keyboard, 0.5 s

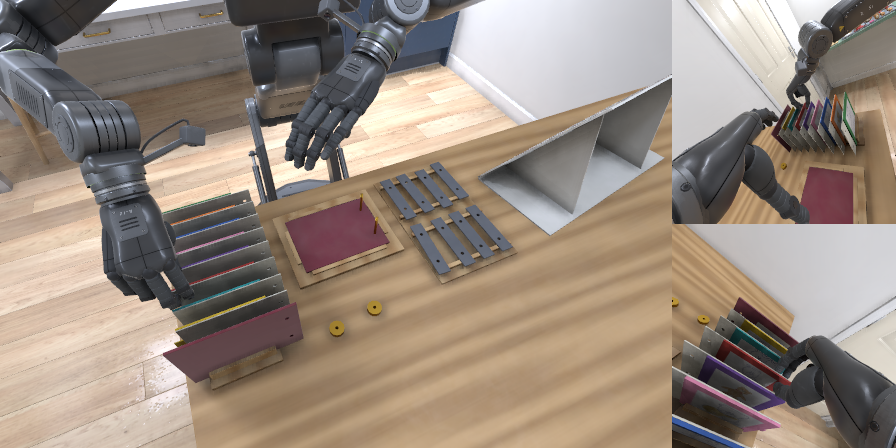R -219 441 235, 6 99 -13, 40 -14 -91, 11, tips 15 34 124, 24 60 126, 6 60 125, -10 40 66, -22 39 60. L -23 352 426, -24 94 -25, 49 34 80, 96, tips 14 27 114, 21 -121 114, 4 -122 116, -13 -123 112, -29 -118 91. Base. Camera 556, 0 79 62, 100 0 0

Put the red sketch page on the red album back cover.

R> x11 thumb 0 7 0 index -1 -9 -1 middle 0 -10 -1
